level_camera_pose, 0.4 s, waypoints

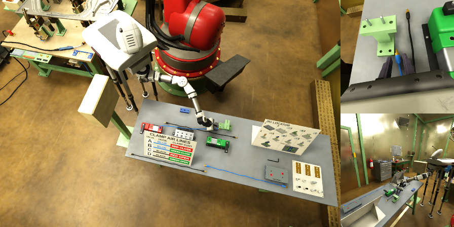R 399 1578 532, 70 71 -7, -10 0 -99, 29. Base. Camera 1615, -2 92 40, 100 2 0
R600894383570571493490500401029 B500500500

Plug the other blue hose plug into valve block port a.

R602900383570571493490500400029
